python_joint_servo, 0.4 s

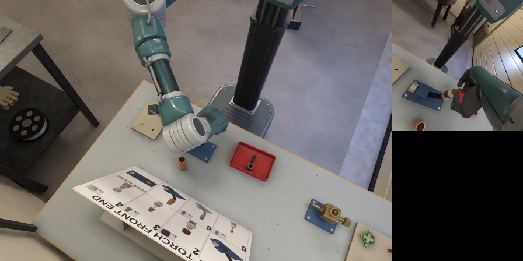R joints 86 8 -99 59 123 -101 -124, 508 37 154, -1 1 -100, -100 8 2, 8, tips 17 30 106, 18 63 108, 7 43 74, -10 41 66, -21 39 59. Torso joints 780. Camera 801 180 863, -36 -21 -91, -50 86 -1
arm.servo_j([1.502, 0.136, -1.720, 1.025, 2.141, -1.771, -2.162])
arm.gripper.move(0.008)
arm.move_thumb(0.017, 0.030, 0.106)
arm.move_index(0.018, 0.063, 0.108)
arm.move_middle(0.007, 0.043, 0.074)
arm.move_ring(-0.010, 0.041, 0.066)
arm.move_little(-0.021, 0.039, 0.059)
torso.move(0.780)

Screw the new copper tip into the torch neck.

arm.servo_j([1.504, 0.132, -1.724, 1.025, 2.135, -1.770, -2.156])
arm.gripper.move(0.002)
arm.move_thumb(0.017, 0.035, 0.106)
arm.move_index(0.018, 0.058, 0.108)
arm.move_middle(0.007, 0.044, 0.074)
arm.move_ring(-0.010, 0.041, 0.065)
arm.move_little(-0.022, 0.039, 0.059)
